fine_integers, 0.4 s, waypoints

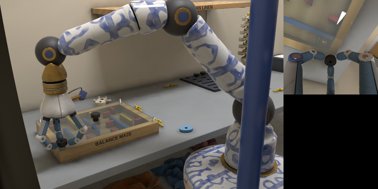R 282 485 53, -1 1 -100, -99 11 1, 34, tips 0 -25 132, 21 12 132, -22 13 132. Base. Camera -462 679 433, 81 -49 -32, -53 -85 -3
28207,48474,5306,-20897,23448,130,3417,0,-2546,13214,2138,1209,13212,-2191,1251,13210,0,0,0

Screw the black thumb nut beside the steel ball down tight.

28187,48405,5249,-26299,17233,109,2300,0,-1884,13027,1369,779,12922,-1398,813,12924,0,2,0
